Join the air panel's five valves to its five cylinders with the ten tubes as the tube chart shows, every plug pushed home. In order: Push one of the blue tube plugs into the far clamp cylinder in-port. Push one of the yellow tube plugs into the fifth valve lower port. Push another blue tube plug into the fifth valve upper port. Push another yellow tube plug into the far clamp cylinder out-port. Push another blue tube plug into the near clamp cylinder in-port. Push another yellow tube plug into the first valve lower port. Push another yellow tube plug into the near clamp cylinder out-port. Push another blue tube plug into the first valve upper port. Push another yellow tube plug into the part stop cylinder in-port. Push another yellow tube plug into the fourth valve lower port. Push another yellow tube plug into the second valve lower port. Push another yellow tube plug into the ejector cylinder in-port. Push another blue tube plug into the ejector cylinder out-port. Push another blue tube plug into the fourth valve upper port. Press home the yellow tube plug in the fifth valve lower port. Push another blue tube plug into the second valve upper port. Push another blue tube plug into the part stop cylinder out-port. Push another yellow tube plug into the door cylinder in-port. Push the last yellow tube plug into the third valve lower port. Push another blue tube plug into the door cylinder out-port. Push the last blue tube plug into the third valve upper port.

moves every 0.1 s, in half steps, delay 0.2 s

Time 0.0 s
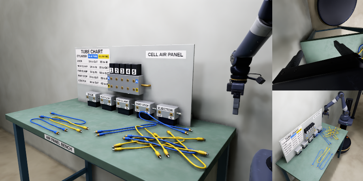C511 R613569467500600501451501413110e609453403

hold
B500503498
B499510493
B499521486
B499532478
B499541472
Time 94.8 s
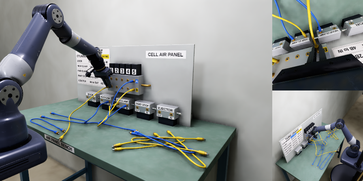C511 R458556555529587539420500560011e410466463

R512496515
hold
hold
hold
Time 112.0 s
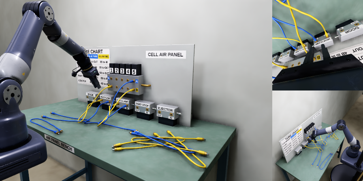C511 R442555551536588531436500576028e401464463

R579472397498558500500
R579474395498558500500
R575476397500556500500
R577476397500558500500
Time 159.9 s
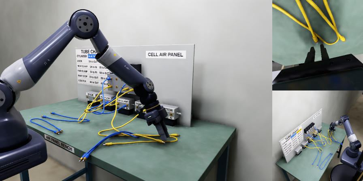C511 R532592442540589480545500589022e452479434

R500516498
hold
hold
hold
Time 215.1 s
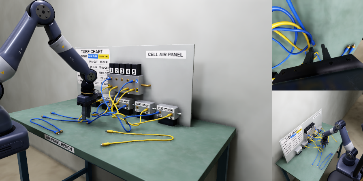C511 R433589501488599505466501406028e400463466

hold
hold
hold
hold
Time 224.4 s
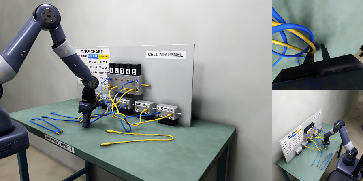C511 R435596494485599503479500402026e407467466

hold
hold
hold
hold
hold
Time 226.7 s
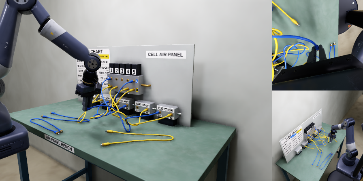C511 R442569474480597517435500424012e396454444

R534456557511556507500
R535456561513558505500
R535458561512558503500
R537458562514558502500
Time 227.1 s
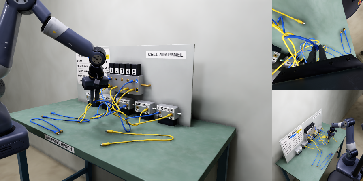C511 R450561483484594530411500454012e396454444

R539460560514558502500
R541460560514558500500
R538460558514558498500
R538460556514558497500
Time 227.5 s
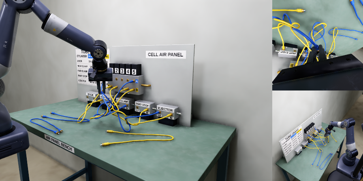C511 R458552497498590543400500496012e393453446

R540460558512558495500
R543458560510554495500
R543462562510544495500
R543468564508534495500
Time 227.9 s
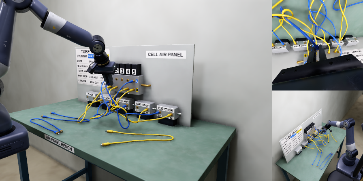C511 R467543510520585548408500539012e389452448

R540486558504520498500
R536506550502510498500
R526524539
R519532526
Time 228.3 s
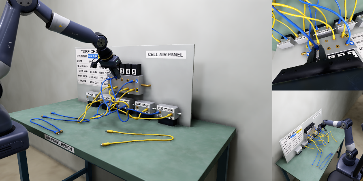C511 R476537523534582545420500561012e392454454

R512528515
R507518507
R502508504
hold
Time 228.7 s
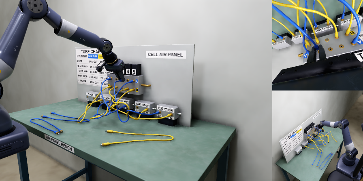C511 R481543530535582545421500562012e397458460

hold
hold
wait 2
R502496502502500500500
R507496507504500498500
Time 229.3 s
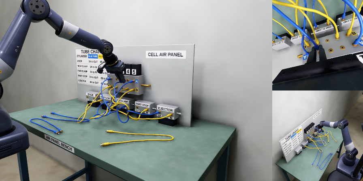C511 R482544530535582545421500562012e398459460

R511498513506500495500
R514498517508498495500
R512498517506498495500
R511498513504498498500
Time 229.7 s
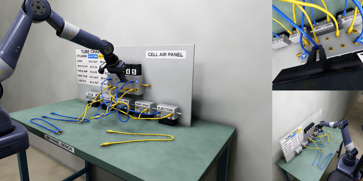C511 R484544533537580548421500561012e399460461

R507496511
R507498509
hold
hold
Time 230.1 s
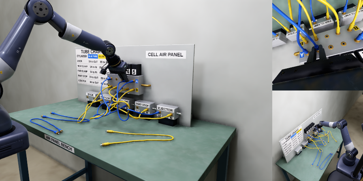C511 R486544535537578550420500560012e401461462

R505498508
R507498509
hold
hold
R507498509
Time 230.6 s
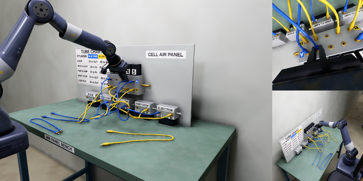C511 R486544535537579549420500560012e401462463

hold
R507498511
hold
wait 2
R502498502502500498510
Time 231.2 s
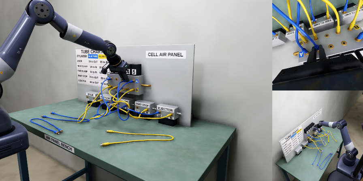C511 R486544536537579549420500560012e402462463

R500498498
R496500496498500502500
R495500494493500507500
R495500494487500509500
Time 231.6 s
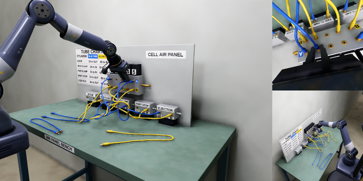C511 R487544537538578550420500560022e402462463

R495498492483500512500
R493498493485500512500
R495500494489500507500
hold
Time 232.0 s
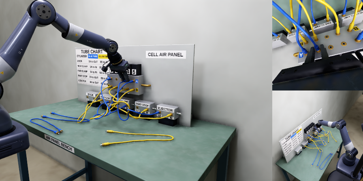C511 R486544536532584543420500560022e403463464

R500498498498500502500
hold
hold
R498498498500500498478
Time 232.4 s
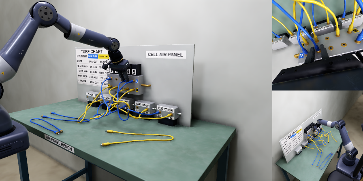C511 R485544535529588538420500560022e404464465

hold
hold
hold
hold
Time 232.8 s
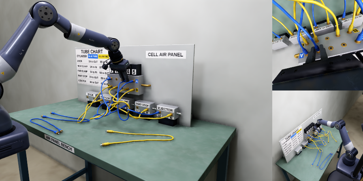C511 R485544535529588538420500560013e403464465

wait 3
R498496498
hold
hold
R498496500498500502500
R498496500494500505500
R503496506496500504500
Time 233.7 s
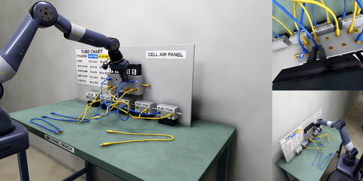C511 R485544535529588538420500561012e403464465

R505496510
R507496513
R510498515
hold
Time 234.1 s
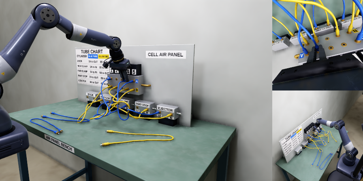C511 R485544535526590534420500561012e405466467

R512498515
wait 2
R507498511
R503498506
R498496500
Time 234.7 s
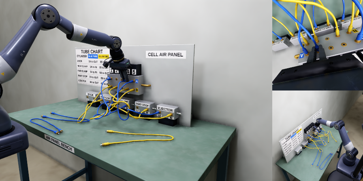C511 R485544535525591534420499561012e405467467

R496496496
R495496494
hold
hold
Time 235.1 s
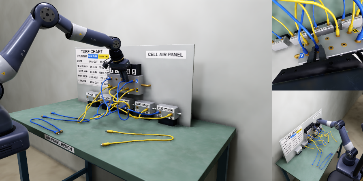C511 R485544535527590535421500561012e404465466

R496496496500500500517
R496496498
R495488494
R493478491
R488464485
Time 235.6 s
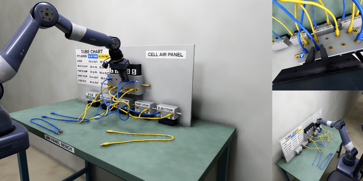C511 R485543535527589536420500561024e404465466

R486456479
R488462481
R491472487
R495484492
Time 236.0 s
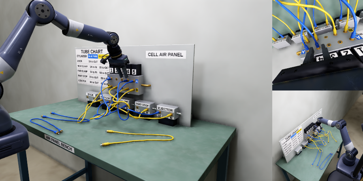C511 R483537532527589536420500561029e401462463

hold
hold
hold
hold
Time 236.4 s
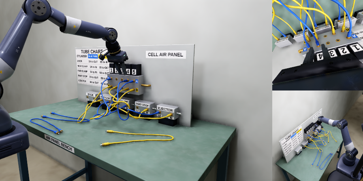C511 R482533530527589536420500561029e399460462

R502500496502500504500
R507500491505500510500
R516502484510500517500
R524504479515500523500
R529506475519500528500
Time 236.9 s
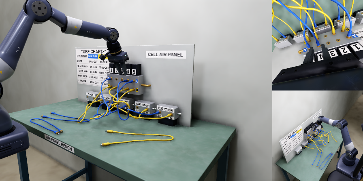C511 R483533530524590537421496561029e401461461

R533504472524500532500
R535502472526500533500
R537502472526502533500
R535502472528502531500
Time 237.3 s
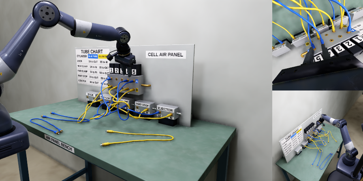C511 R489534525506587549424472559029e411467459

R537502470529502531500
R541502469529504529500
R541504469527504525500
R534510476524504520500
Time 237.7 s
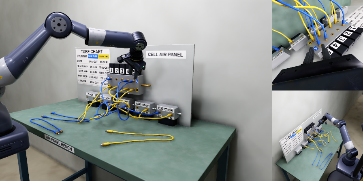C511 R497535519487574566435444551029e425478454

R521518486518502514500
R500530504511500509500
R482544522
R468550536
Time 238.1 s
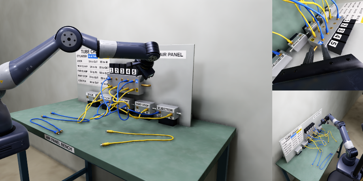C511 R504538514478559578446427541029e435491449

R460550542
R464544540
R472536537
R479526528
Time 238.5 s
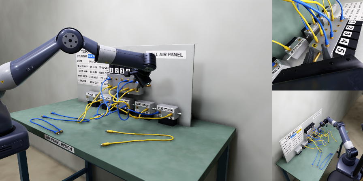C511 R499548521477557579447425539029e434491453

R484518520
R489512511
R493506507
R494502503
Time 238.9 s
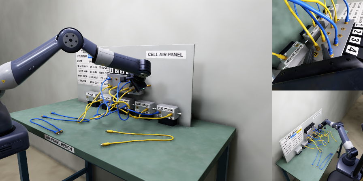C511 R495555527477557579447425539029e433491456

hold
R498498498
hold
R498498498500502500471
hold
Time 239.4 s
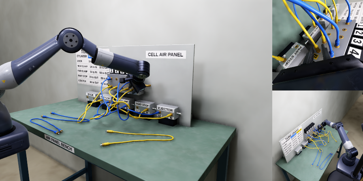C511 R494556529477557579447425539029e433491457

hold
hold
hold
hold
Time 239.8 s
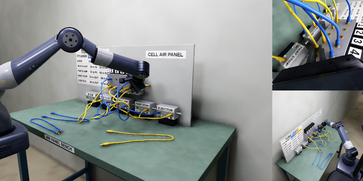C511 R494556528478557579448425540012e432490457

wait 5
R498494500
hold
hold
R500494502498500502500
R505494506496500502500
R507494511
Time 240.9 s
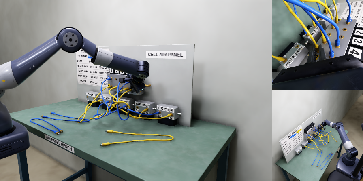C511 R494556528478558578448425540012e432490457

R510494515502500500500
hold
R507496511
hold
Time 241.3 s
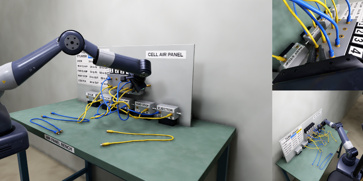C511 R494556529475560576449425542012e433493458

hold
R503496506504504498518
R500494500
R501490492
R508484481
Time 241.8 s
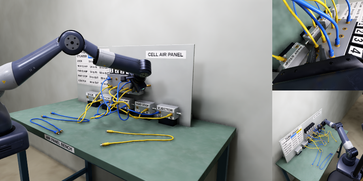C511 R495556529476559577448425541018e434493458

R519468472
R526460463
R531456454502500498500
R531452452
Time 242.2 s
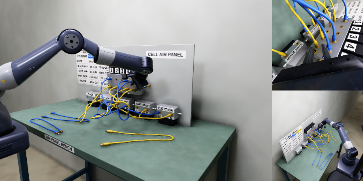C511 R498551525477559578448425541030e434492456

R531450452504500498500
R529452455
R524460463
R517472474
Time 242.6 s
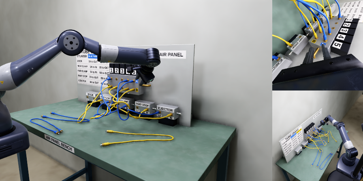C511 R505541515478558579447425540030e436493451

R508484485
hold
hold
hold
